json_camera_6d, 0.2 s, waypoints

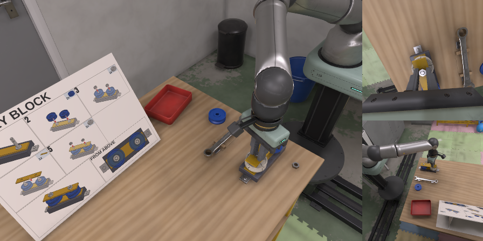R 202 86 713, 7 69 72, -54 -58 61, 16. Camera 662, -6 -69 -72
{"arm": {"position": [0.202, 0.086, 0.713], "rotation": [-0.839, 0.431, -0.333, -0.540, -0.584, 0.606], "gripper": 0.016}}

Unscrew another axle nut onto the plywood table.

{"arm": {"position": [0.201, 0.087, 0.713], "rotation": [-0.842, 0.428, -0.329, -0.535, -0.587, 0.607], "gripper": 0.024}}
